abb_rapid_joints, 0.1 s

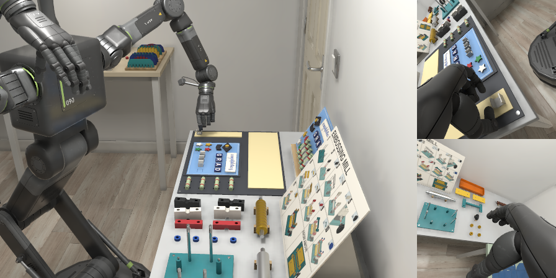R joints 114 58 -52 82 -102 115 -161, 425 -407 527, -1 0 -100, 100 0 -1, 96, tips 15 -12 123, 21 106 124, 4 106 125, -13 107 122, -28 104 102. L joints -31 117 -34 99 13 41 39, 260 471 25, 0 0 -100, -38 92 0, 15, tips 17 -26 106, 17 -68 108, 7 -44 74, -10 -40 66, -22 -39 59. Torso joints 326. Base. Camera 1080 -1048 818, -42 80 -44, 89 45 -2
T_ROB_R: MoveAbsJ [114.1,58.2,-51.6,82.2,-101.6,115.1,-161.1], vmax, fine, tool0;
T_ROB_R: g_MoveTo 96.0;
T_ROB_R: Set_thumb [15.0,-12.0,123.1];
T_ROB_R: Set_index [21.1,105.6,124.2];
T_ROB_R: Set_middle [4.0,106.3,125.3];
T_ROB_R: Set_ring [-12.5,106.7,121.6];
T_ROB_R: Set_little [-28.1,104.4,102.2];
T_ROB_L: MoveAbsJ [-30.8,117.2,-33.6,98.5,12.5,41.4,39.4], vmax, fine, tool0;
T_ROB_L: g_MoveTo 15.2;
T_ROB_L: Set_thumb [17.1,-25.9,106.3];
T_ROB_L: Set_index [17.0,-68.5,108.1];
T_ROB_L: Set_middle [6.6,-43.8,74.2];
T_ROB_L: Set_ring [-10.2,-40.1,65.7];
T_ROB_L: Set_little [-21.6,-39.3,59.3];
Set_torso [326.3];
Set_base [0.0,0.0,0.0];

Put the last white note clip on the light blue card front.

T_ROB_L: MoveAbsJ [-33.0,115.6,-31.4,97.4,11.7,40.8,39.5], vmax, fine, tool0;
T_ROB_L: g_MoveTo 15.5;
T_ROB_L: Set_thumb [16.9,-25.5,106.6];
T_ROB_L: Set_index [16.9,-68.5,108.1];
T_ROB_L: Set_middle [6.6,-43.9,74.3];
T_ROB_L: Set_ring [-10.2,-40.1,66.0];
T_ROB_L: Set_little [-21.1,-39.2,59.5];
